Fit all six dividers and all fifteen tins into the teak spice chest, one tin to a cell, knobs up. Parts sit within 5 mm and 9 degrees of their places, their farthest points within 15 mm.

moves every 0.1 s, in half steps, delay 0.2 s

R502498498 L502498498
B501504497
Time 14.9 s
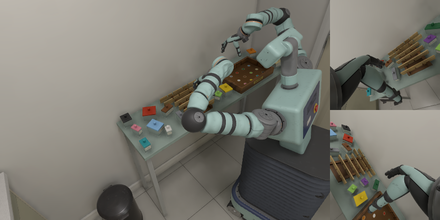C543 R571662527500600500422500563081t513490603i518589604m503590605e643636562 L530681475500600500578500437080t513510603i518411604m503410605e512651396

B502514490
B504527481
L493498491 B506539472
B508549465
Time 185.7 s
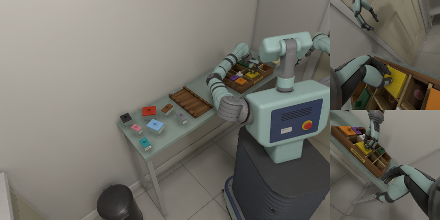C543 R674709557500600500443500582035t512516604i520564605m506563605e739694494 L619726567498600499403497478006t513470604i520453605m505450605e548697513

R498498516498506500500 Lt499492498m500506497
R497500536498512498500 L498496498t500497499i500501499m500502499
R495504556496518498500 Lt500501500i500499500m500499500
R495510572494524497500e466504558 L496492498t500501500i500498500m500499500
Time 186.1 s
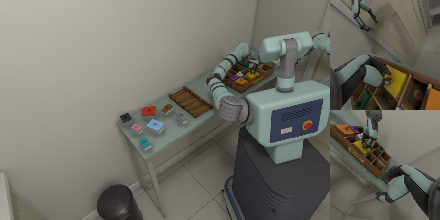C543 R674709561501600499446501584035t512516604i520564605m506563605e738692497 L619725567498600499403497478006t513470604i520453604m505450605e548697513

R495516584496526498500e455520567 L496474498t500502500i500498500m500498500
R493518588496528498500e449524568 L493458495500498500500t500502500i500497500m500498500
R493518586496528498500e443522567 L468452482500492500500t500506500i500493501m500495500
R493516584496528498500e440520563 L440454468500486500500t500511500i500487501m500489500
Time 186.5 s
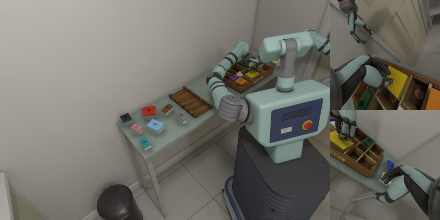C543 R673713579502600494464507593035t512516604i520564605m506563605e729694510 L618721567497600499403497477011t513472604i520451604m505447605e547695514

R492516578496526498500e438518559 L419462457500482498500t500511501
R493518572496524498500 L407470452500478498500t500508500i500492500
R494518560498520498500 L405474452500478498500m501498500
R496514544500516498500 L407478452500478500500e411502456
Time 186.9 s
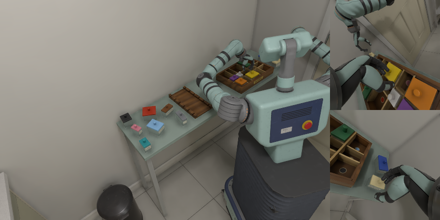C543 R671718597501599488483512598035t512516604i520564605m506563605e716697523 L602713559498600500407498464033t513483605i520438605m505437605e527693509

R499512522 L409482452500478500500
R499510504 L415484457498480500500
L434490465498484500500
R498498498500502500500 L457496476500490500500
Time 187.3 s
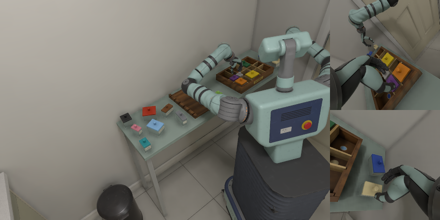C543 R671721604501599488490512599035t512516604i520564605m506563605e711698526 L582709549499600500414500449035t513485604i520437605m506437605e508693498

L477498489
R500498498 L493498495498498500500
hold
L500498498
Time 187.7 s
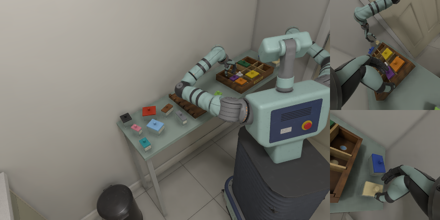C543 R671722604501599488491512599035t512516604i520564605m506563605e711698526 L576709546500600500417500445035t513485604i520437605m506437605e502692494

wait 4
L500498498
hold
hold
R498504498t501503500i500498500m500497500
R498512498t501509500i500492500m500491500
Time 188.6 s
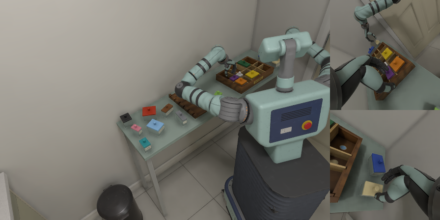C543 R671722604501599488491512599035t512516604i520564605m506563605e711698526 L577709546500600500417500445035t513485604i520437605m506437605e503692494

R499514496t500512500i500488500m500488500
R499514496t500511500i500488500m500489500
R500514498t500504500i500495500m500494500
R500512498502498500500t500504500i500496500
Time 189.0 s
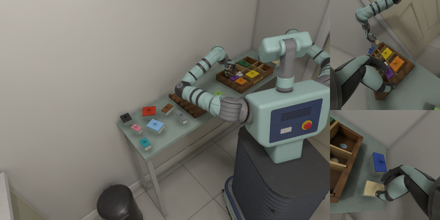C543 R671725603501599488491512599018t513524605i520555605m506554606e711700525 L576709546500600500417500445035t513485604i520437605m506437605e503692494

R498508498t500503499m500498499
R498504498t501507498i499496499m500496498
Rt501508497
Rt501510497i499495498m499494498
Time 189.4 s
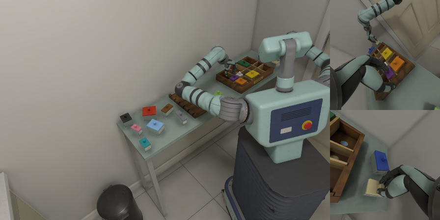C543 R671728604501599489490511599009t513528604i520550606m506550605e711701525 L577709546500600500417500445035t513485604i520437605m506437605e503692494

Rt501510497i499495498
Rt501511497m499494498
Rt501512496i499495498
R501496496498502502500
hold
R500494498
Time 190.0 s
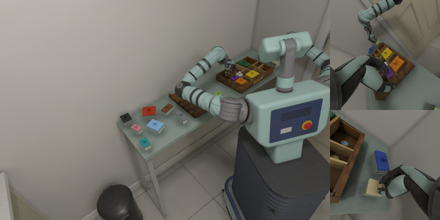C543 R671728604501599488490512599007t513529604i520549605m505548605e711701525 L576709546500600500417500445035t513485604i520437605m506437605e503692494

R498488498
R499472496
R497452496 L498496498
R483430494502500500500
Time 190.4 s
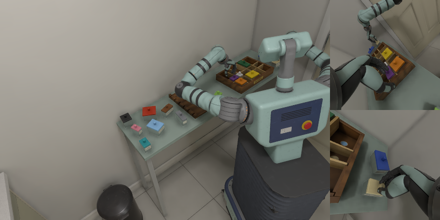C543 R671727603500599487491513599007t513530604i520550605m505548605e711700525 L577709546500600500417500445035t513485604i520437605m506437605e503692494

R467416492504498499500
R439426488506498499500
R413450483506496501500
R404476480508496501500
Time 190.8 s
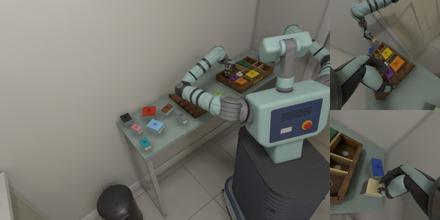C543 R666712603501599490490510599006t513530604i520550605m505548605e708693529 L576709546499600500417499445035t513485604i520437605m506437605e503692494

R402496479508496501500
R412506481508496503500
R425508484506496503500
R453510488504498501500t500510497i499493498
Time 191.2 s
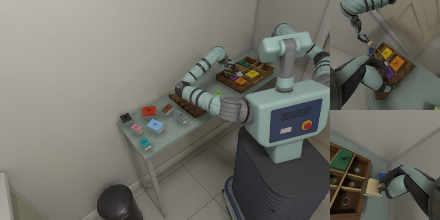C543 R645708599501600495487505599006t513530604i520550605m505548605e699693533 L576709546500600500417500445035t513485604i520437605m506437605e503692494

R479510493
R495506495
hold
R500496498
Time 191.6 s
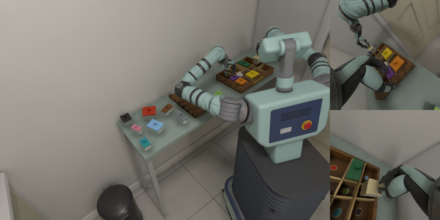C543 R636711597500600498486502599006t512530604i520549605m505548605e696695534 L576709546500600500417500445035t513485604i520437605m506437605e503692494

hold
R500498498
R500508498498504500500
R500518500496508498500
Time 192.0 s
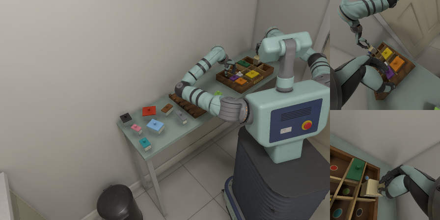C543 R636712597500600498486502599006t512530604i520549605m505548605e696695534 L576709546500600500417500445035t513485604i520437605m506437605e503692494

R500518500496506498500
R500514498
R500514498
R500512498
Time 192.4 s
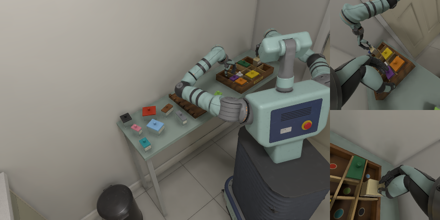C543 R636716598501600495490505599006t512530604i520549605m505548605e695696535 L576709546500600500417500445035t513485604i520437605m506437605e503692494

hold
hold
hold
hold
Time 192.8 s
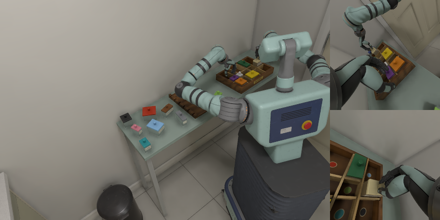C543 R636718598501600496490505599006t512530604i520549605m505548605e695697534 L576709546500600500417500445035t513485604i520437605m506437605e503692494

hold
R502496498
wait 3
R501498496498500502500
R501502496496502501500
R500506498494502503500
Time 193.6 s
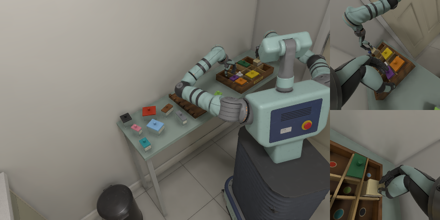C543 R636718598501600495490505599006t512530604i520549605m505548605e695697534 L576709546500600500417500445035t513485604i520437605m506437605e503692494

R500506498494500503500
R500506498496500501500
R500508498
R501508496
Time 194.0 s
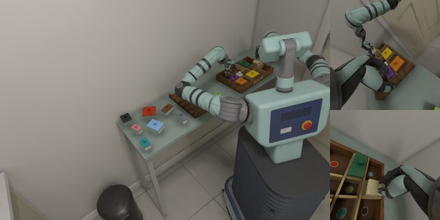C543 R636720598499600491490509599006t512530604i520549605m505548605e695698534 L576709546500600500417500445035t513485604i520437605m506437605e503692494

R499508496
R500508498
R500508498
R500506498
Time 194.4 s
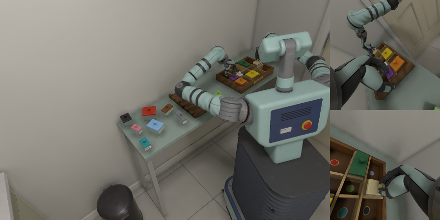C543 R636723597499600490490510599006t512530604i520549605m505548605e695699534 L576709546500600500417500445035t513485604i520437605m506437605e503692494

R500506498
R501508496e492514499
R499506496
hold
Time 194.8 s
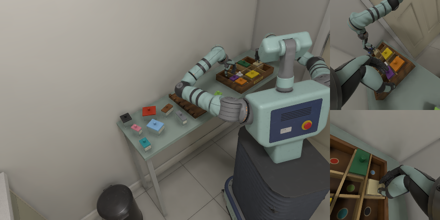C543 R636725598499600490490510599006t512530604i520549605m505548605e695701533 L576709546500600500417500445035t513485604i520437605m506437605e503692494

hold
R502500500
hold
R500498498
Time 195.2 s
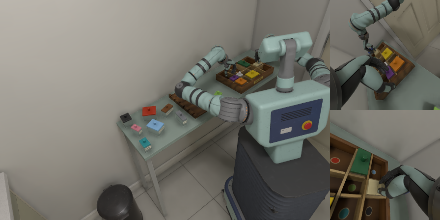C543 R636726597499600490490509599006t512529604i520549605m505547605e694702533 L576709546500600500417500445035t513485604i520437605m506437605e503692494

Rt502511496m501496498
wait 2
R502498498t500507498i499496499m500497499 L495496491500508502500
Rt500501500i500499500m499499500 L488498486500516502500
Rt499499500i500501500m499501500 L480504479498526502500
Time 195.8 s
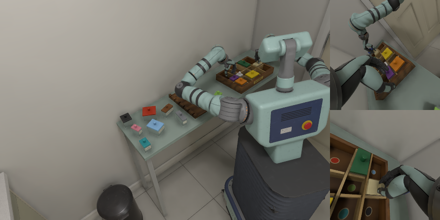C543 R636726597499600490490509599007t513529604i521549605m506548605e695702533 L576709546499600500416499446035t513485604i520437605m506437605e502692493

R502494498t500499500i500502500m500502500 L475508475498532504500
R502476498t500499500i500503500m500503500 L473512472497534506500
R505458493t500498500i500503500m500503500 L474514470497536506500
R526452473502498500500t500493500i500507500m500509500 L472512468499538504500
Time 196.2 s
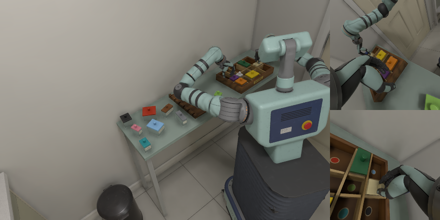C543 R636725597499600490490510599010t513527604i521551605m505549605e695701534 L571711541497600499407497464035t513485604i520437605m506437605e500694490

R551452452504496501500t500488500i500511500m500513500 L472512468499538504500
R568460438504494501500t500490500i499510500 L474514468499536506500
R577470433504492499500 L474514470499536508500
R580476430504492499500 L473514472499534506500
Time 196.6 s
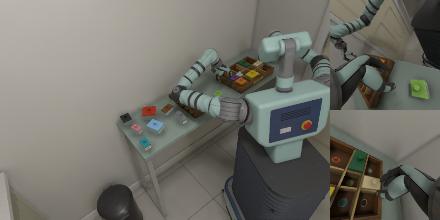C543 R644715591499600493488507599028t512519605i521559605m505559605e707696529 L565714535493600500401493492035t513485604i520437605m506437605e497695487

R578478429504492501500 L475514475499532504500
R575482431504494501500e578480425 L479516477499526504500
R571484436504494499500e568478422 L484516482499520504500
R555490451502494498500e548480438 L491512489499512504500
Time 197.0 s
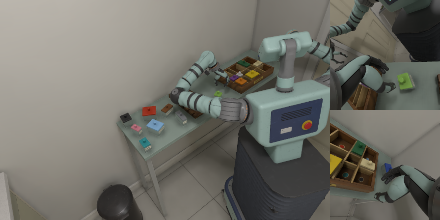C543 R661711576499600497482502598036t512515604i520563605m505563605e727691513 L559718529490599502402490518035t513485604i520437605m506437605e495696484

R537494464e534484452 L497508496
R518498482500498500500
hold
L498500498
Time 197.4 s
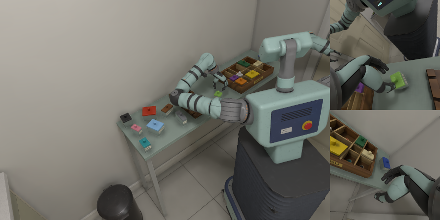C543 R672709567500600500479500598036t512515604i520563605m505563605e735687502 L558721528488599503404488525035t513485604i520437605m506437605e495697484

hold
Lt500497500i500503500m500503500
L501504496t500492500i500508500m500509500
R501498496 L501514496t500488500i500512500m500512500
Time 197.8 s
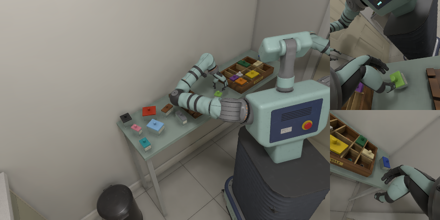C543 R672709567500600500479500598036t512515604i520563605m505563605e735687502 L557722528488599503404488525035t513485604i520437605m506437605e495697484

L498516498500500498500t500489500i500511500m500511500
L498516498t500494500i500506500m500506500
L499516496i500504500m500503500e504522499
L499514496t500501500
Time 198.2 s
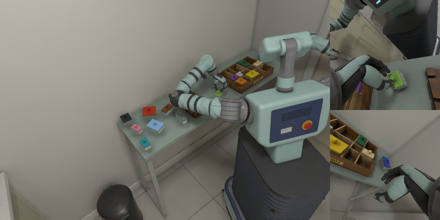C543 R672709567500600500479500598036t512515604i520563605m505563605e735687502 L557725528489599503404488525012t513473604i520449606m506449606e495700483

L498510498t500496499i499503499m500503499
L500504500t501493498i499504499m499504498
L500500498t501491497i499503498
Lt501490497i499504498m500505498
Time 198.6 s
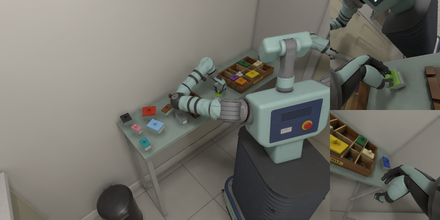C543 R672709567500600500479500598036t512515604i520563605m505563605e735687502 L557728527489599503404488525009t513473604i520452605m506451605e495702482

Lt501489497i499505499
Li499505499m500505498
hold
hold
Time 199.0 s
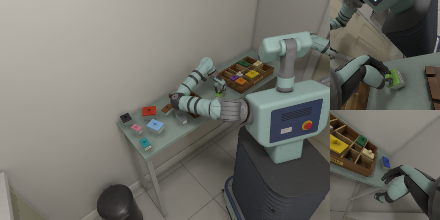C543 R672709567500600500479500598036t512515604i520563605m505563605e735687502 L557728527489599503404488525008t513472604i520452605m506452605e495702482

hold
L498496500
L498490500
L500474498502498500500
L502456498
